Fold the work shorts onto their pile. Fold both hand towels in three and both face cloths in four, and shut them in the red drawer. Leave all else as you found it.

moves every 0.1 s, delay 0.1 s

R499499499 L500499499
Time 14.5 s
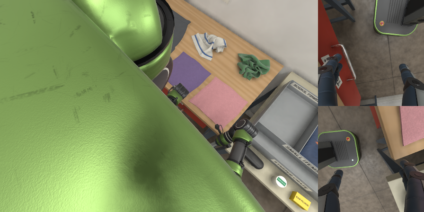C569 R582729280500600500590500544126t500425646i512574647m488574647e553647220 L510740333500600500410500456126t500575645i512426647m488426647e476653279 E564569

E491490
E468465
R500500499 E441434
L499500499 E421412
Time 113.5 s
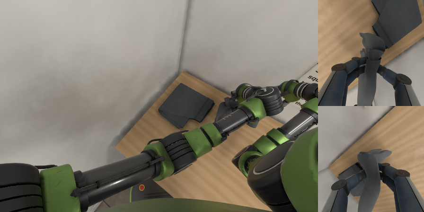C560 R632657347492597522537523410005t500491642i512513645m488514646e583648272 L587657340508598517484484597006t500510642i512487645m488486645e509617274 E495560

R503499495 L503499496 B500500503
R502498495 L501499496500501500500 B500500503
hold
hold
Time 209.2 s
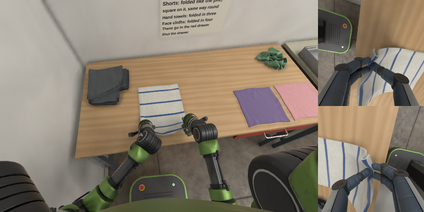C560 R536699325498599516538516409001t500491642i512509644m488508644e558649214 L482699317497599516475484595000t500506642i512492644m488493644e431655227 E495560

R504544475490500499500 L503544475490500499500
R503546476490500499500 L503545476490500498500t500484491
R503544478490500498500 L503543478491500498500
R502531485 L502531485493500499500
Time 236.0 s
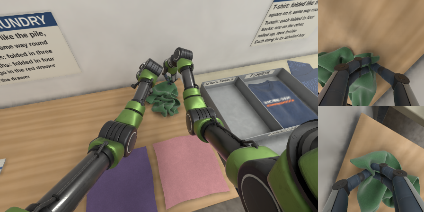C552 R514662425498600506572506431000t500493641i512507644m488509645e539626325 L477663399498600503434497575000t500507642i512491644m488491644e465617301 E485552

R506454478505503504500 L493453478507503504500
R507451475505503503500t500516492 L491451477507503504500
R507450473505504503500 L489450479507503504500
R506450474506505504500 L488450482507505504500
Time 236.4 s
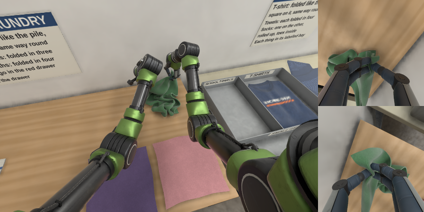C552 R516646418494599513569513429000t500493642i512507644m488509645e540632321 L475647393494599512437487576000t500507642i512492644m488492644e464625296 E485552

R505450475507507504500 L487450486508507505500
R504449476509509504500m500484492 L486449488509509505500
R503448476510510504500 L485449490510511505500
R502447476510511504500 L484447490510512505500
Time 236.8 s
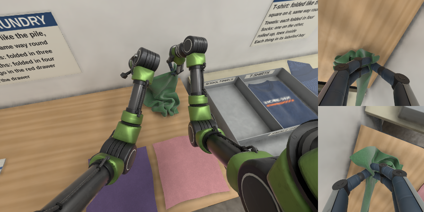C552 R517630410491597523562524425000t500493642i512507644m488508645e541635318 L471630389491597523445476580000t500507642i512492644m488492644e463628293 E485552

R501446475510512504500 L484446491510513505500m500512495
R500445475510512504500i500486494 L483445492510513505500
R500447476510511503500 L482448493510512505500t500483491i500514494
R500462483507508502500 L486462495508508504500
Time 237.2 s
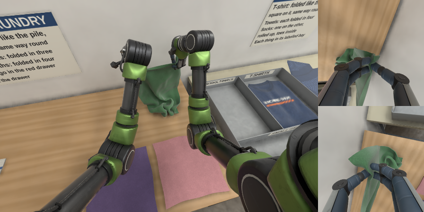C552 R517612402489593536550536421000t500492642i512506644m488508645e539635317 L466612387490593535460464584000t500507642i512492644m488492644e462628294 E485552

R501479491504505501500t500517491 L490479496
Lm500513495
hold
L496500499500500500500
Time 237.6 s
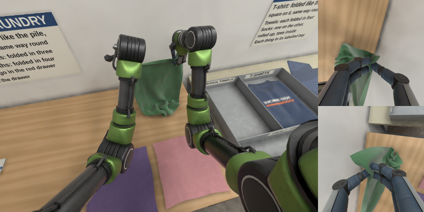C552 R516607400490591539547539421000t500492642i512506644m488508645e538635318 L465607386490591540464460584000t500507642i512492644m488492644e461627294 E485552

hold
R503499500 L495500499
hold
hold
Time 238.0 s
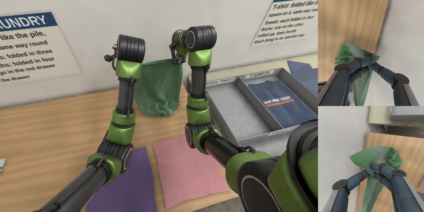C552 R516607400490591539547539421000t500492642i512506644m488508645e538635318 L465607386490591540464460584000t500507642i512492644m488492644e461627294 E485552

hold
R503497500 L496497499
R503492500e501492501 L495492499e498492501
R503485500e501485500 L495485499e498485501
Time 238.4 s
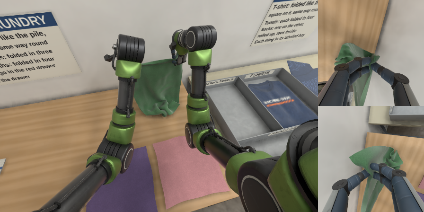C552 R516606400490591539547539421000t500492642i512506644m488508645e538634318 L465606386490591540464460584000t500507642i512492644m488492644e461627294 E485552

R503478500e501478500 L495478499e498477501
R503472500e501473502 L496472498m500513494e498473502
R503468500e501470504 L496468498e499470504
R503467501e501469505 L496468499e499470504
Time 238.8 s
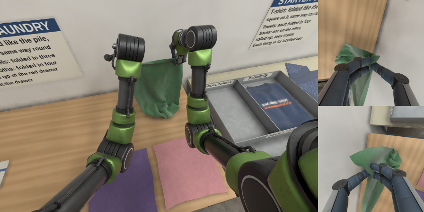C552 R516606400490591539547539421000t500492642i512506644m488508645e538634318 L465606386490591540464460584000t500507642i512492644m488492644e461627295 E485552

R503471501e501471503 L495472499e498472502
R503473501e501472501 L495474499e498473501
R503473501e501473500 L495474499e498473501
R503472500e501472501 L495473499e498472501
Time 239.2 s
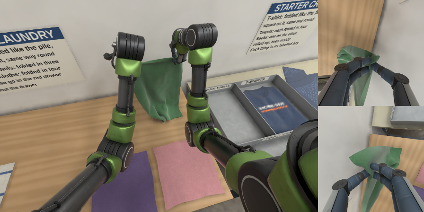C552 R516605400490592539547539421000t500492642i512506644m488508645e538634318 L465605386490591540464460584000t500507642i512492644m488492644e461626295 E485552

R503471500e501472501 L495472499e498472502
R503471500e501472502 L495472499e498472502
R503473501e501473501 L495474498e498473501
R503473501e501473501 L495474498e498473501
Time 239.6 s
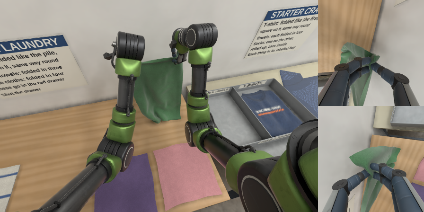C552 R517605400490591539547539421000t500492642i512506644m488508645e538633319 L465605387490591540464460584000t500507642i512492644m488492644e461626295 E485552

R503474501e501473500 L495474498e498473501
R503473500e501473501 L495474499e498473501
R503474500e501473500 L495475499e498473501
R503472500e501472501 L495474499e498473501
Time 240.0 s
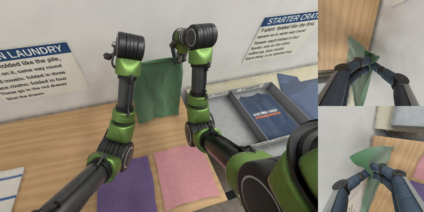C552 R517605400490592539547539421000t500492642i512506644m488508645e538634318 L465605386490591540464460584000t500507642i512492644m488492644e461626295 E485552

R503474501e501473500 L495475499e498473500
R503477501e502475498 L495478498e497475499
R503484501e502481497 L495485498e497481498
hold
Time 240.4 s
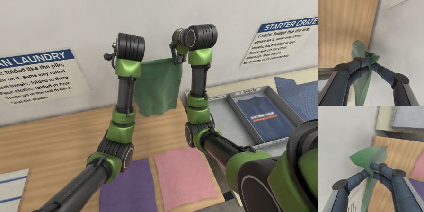C552 R517606400490591539547539421000t500492642i512506644m488508645e538634318 L465606386490591540464460584000t500507642i512492644m488492644e461627294 E485552

hold
L495499499
hold
hold
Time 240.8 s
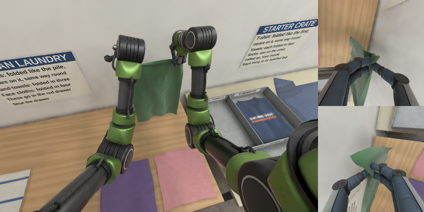C552 R516607400490591539547539421000t500492642i512506644m488508645e538635317 L465607386490591540464460584000t500507642i512492644m488492644e461628294 E485552

hold
hold
hold
hold
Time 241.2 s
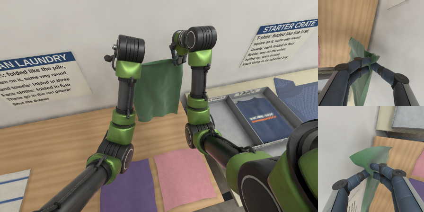C552 R517607400490591539547539421000t500492642i512506644m488508645e538635317 L465607386490591540464460584000t500507642i512492644m488492644e461628294 E485552

hold
hold
hold
hold
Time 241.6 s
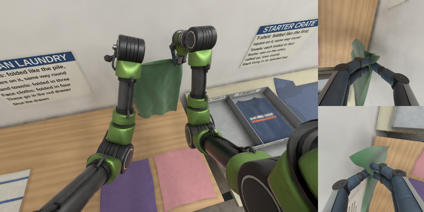C552 R517607400490591539547539421000t500492642i512506644m488508645e538635317 L465607386490591540464460584000t500507642i512492644m488492644e461627294 E485552

hold
hold
hold
hold
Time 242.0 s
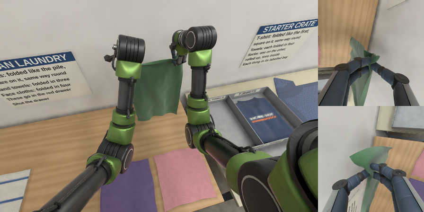C552 R517607400490591539547539421000t500492642i512506644m488508645e538635317 L465607386490591540464460584000t500507642i512492644m488492644e461627294 E485552

hold
hold
hold
hold
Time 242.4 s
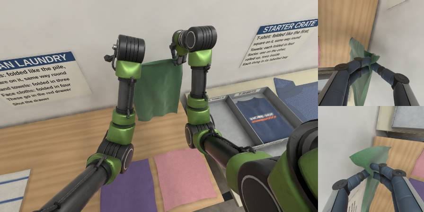C552 R517607400490591539547539421000t500492642i512506644m488508645e538635317 L465607386490591540464460584000t500507642i512492644m488492644e461627294 E485552

hold
hold
hold
hold
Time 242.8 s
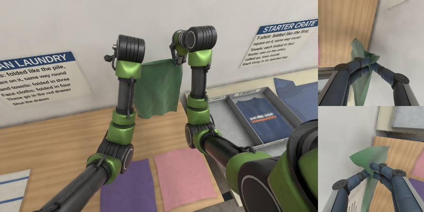C552 R517607400490591539547539421000t500492642i512506644m488508645e538635317 L465607386490591540464460584000t500507642i512492644m488492644e461627294 E485552

hold
hold
hold
hold
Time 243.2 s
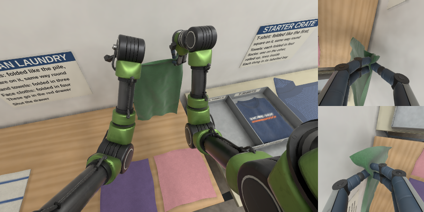C552 R517607400490591539547539421000t500492642i512506644m488508645e538635317 L465607386490591540464460584000t500507642i512492644m488492644e461627294 E485552

hold
hold
hold
hold
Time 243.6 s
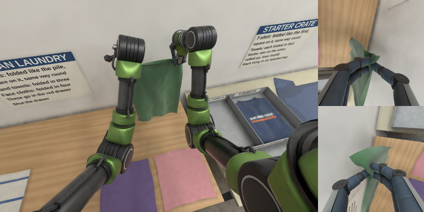C552 R517607400490591539547539421000t500492642i512506644m488508645e538635317 L465607386490591540464460584000t500507642i512492644m488492644e461627294 E485552

hold
hold
hold
hold
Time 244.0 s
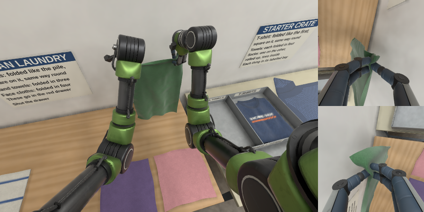C552 R517607400490591539547539421000t500492642i512506644m488508645e538635317 L465607386490591540464460584000t500507642i512492644m488492644e461627294 E485552

hold
hold
hold
hold
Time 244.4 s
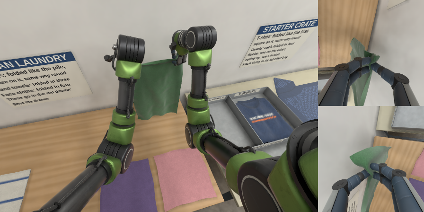C552 R517607400490591539547539421000t500492642i512506644m488508645e538635317 L465607386490591540464460584000t500507642i512492644m488492644e461627294 E485552

hold
hold
hold
hold
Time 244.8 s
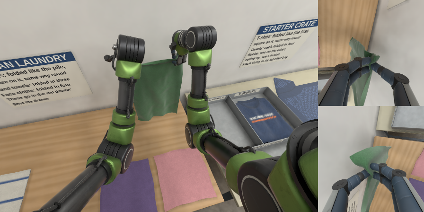C552 R517607400490591539547539421000t500492642i512506644m488508645e538635317 L465607386490591540464460584000t500507642i512492644m488492644e461627294 E485552

hold
hold
R499495499 L499496500
R497492498 L501492500
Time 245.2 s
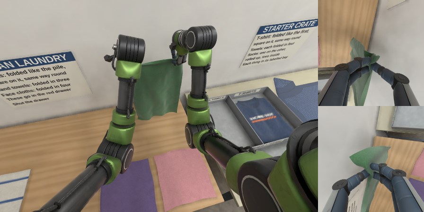C552 R516607400490591539547539421000t500492642i512506644m488508645e538635317 L465607386490591540464460584000t500507642i512492644m488492644e461627294 E485552

R496492498 L502492500
R498495499
hold
hold
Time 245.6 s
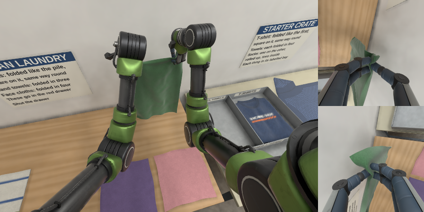C552 R516605400490591539547539421000t500492642i512506644m488508645e537634318 L466605387490591540464460584000t500507642i512492644m488492644e462626295 E485552

hold
hold
hold
B499502500
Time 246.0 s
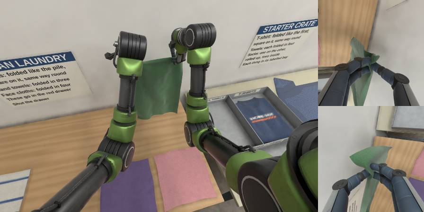C552 R516605400490592539547539421000t500492642i512506644m488508645e537633318 L466605387490591539464460584000t500507642i512492644m488492644e462626295 E485552

B498507500
B496514500
B493521500
B490527500
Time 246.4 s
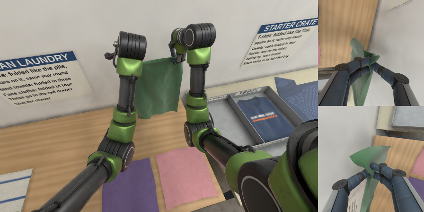C552 R515605399490592539547539421000t500492642i512506644m488508645e535633317 L465605386489591539464460584000t500507642i512492644m488492644e460626294 E485552

B488534500
L498498497500500500500 B487540500
B485545500
B483550500
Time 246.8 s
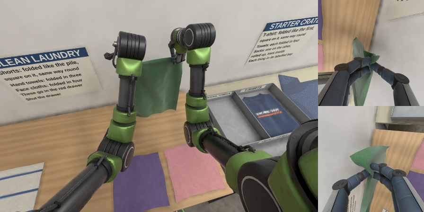C552 R515605400490591539547539421000t500492642i512506644m488508645e536633318 L466605387490591539464460584000t500507642i512492644m488492644e461626295 E485552

B481555499
B480559499
B479562500
B478565500
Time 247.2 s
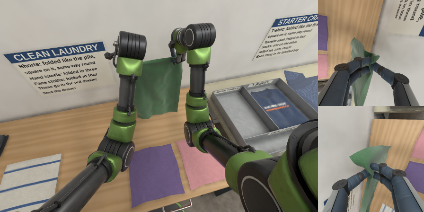C552 R515605400490592539547539421000t500492642i512506644m488508645e536633318 L466605387489591539464460584000t500507642i512492644m488492644e461626295 E485552

B478567500
B477568500
B477568500
B477568500
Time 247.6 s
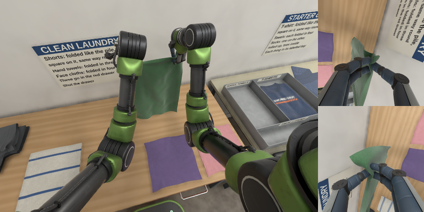C552 R516605400490592539547539421000t500492642i512506644m488508645e537633318 L466605387490591539464460584000t500507642i512492644m488492644e462626295 E485552

L499499498 B477568500
B478566499
B479564499
B480561500
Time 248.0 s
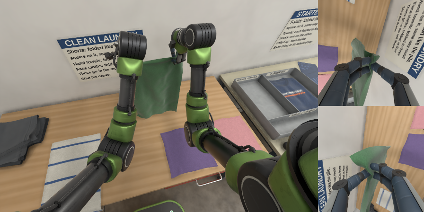C552 R516605400490591539547539421000t500492642i512506644m488508645e538633319 L466605387490591539464460584000t500507642i512492644m488492644e462626296 E485552

B480557500
B482553500
B484548500
B485543500
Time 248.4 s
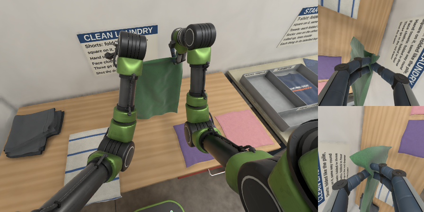C552 R516605400490591539547539421000t500492642i512506644m488508645e538633319 L466605387490591539464460584000t500507642i512492644m488492644e463626296 E485552

B487537500
B490532500
B492525500
B494518500
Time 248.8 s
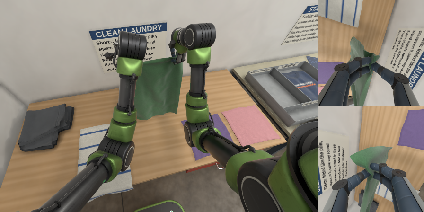C552 R516605400490591539547539421000t500492642i512506644m488508645e538633319 L466605387490591539464460584000t500507642i512492644m488492644e463626296 E485552

B496511500
hold
hold
hold
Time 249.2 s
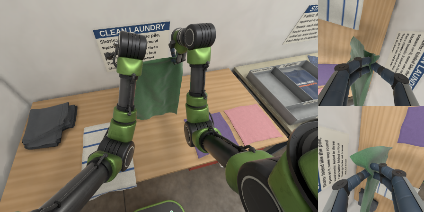C552 R516605400490591539547539421000t500492642i512506644m488508645e538633319 L466605387490591539464460584000t500507642i512492644m488492644e463626296 E485552

hold
hold
hold
hold
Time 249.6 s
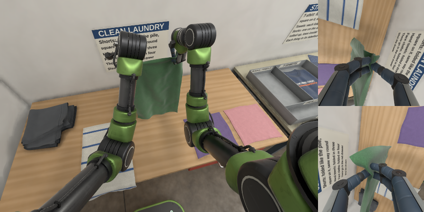C552 R516605400490592539547539421000t500492642i512506644m488508645e537633318 L466605387490591539464460584000t500507642i512492644m488492644e462626295 E485552

hold
E505504
E518516
E530526
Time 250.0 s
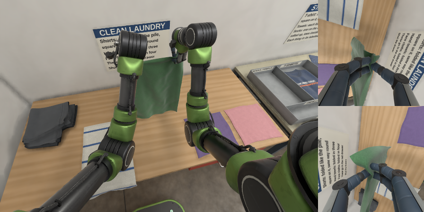C553 R519605400491592539545539420000t500492642i512506644m488508645e539633318 L469605388490591539466460585000t500507642i512492644m488492644e463625296 E486553

E528524
hold
hold
hold
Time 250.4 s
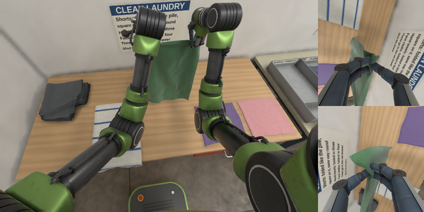C558 R535603398495592540537539416000t500492642i512506644m488508645e547632315 L484603391494591540474460588000t500507642i512492644m488492644e470624301 E492558

hold
hold
hold
hold
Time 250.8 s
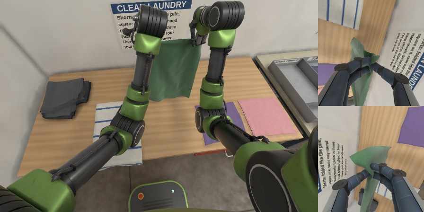C558 R536603398495592540537539416000t500492642i512506644m488508645e547631315 L485603391494591540474460588000t500507642i512492644m488492644e470624301 E492558

hold
hold
hold
hold
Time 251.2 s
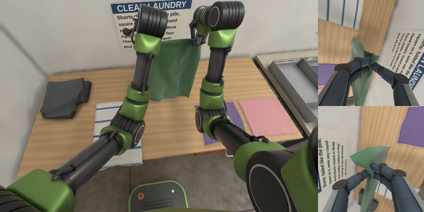C558 R536603398495592540537539416000t500492642i512506644m488508645e547631315 L485603391494591540474460588000t500507642i512492644m488492644e470624301 E492558

hold
hold
hold
hold
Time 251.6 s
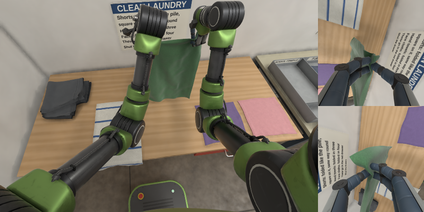C558 R536603398495592540537539416000t500492642i512506644m488508645e547631315 L485603391494591540474460588000t500507642i512492644m488492644e470624301 E492558

hold
hold
hold
hold
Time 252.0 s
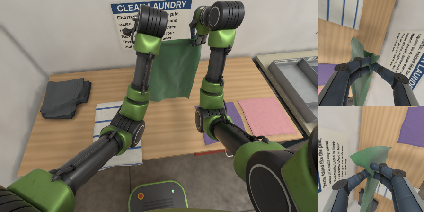C558 R536603398495592540537539416000t500492642i512506644m488508645e547631315 L485603391494591540474460588000t500507642i512492644m488492644e470624301 E492558

hold
hold
hold
hold
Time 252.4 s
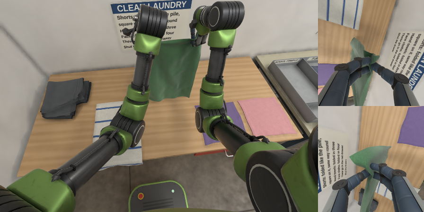C558 R536603398495592540537539416000t500492642i512506644m488508645e547631315 L485603391494591540474460588000t500507642i512492644m488492644e470624301 E492558

R497501511501500500500 L497501511501500500500
R495502524502500500500 L495503524502500500500
R493504534503500500500 L493504534503500500500
R493505538504500500500 L492504538504500500500
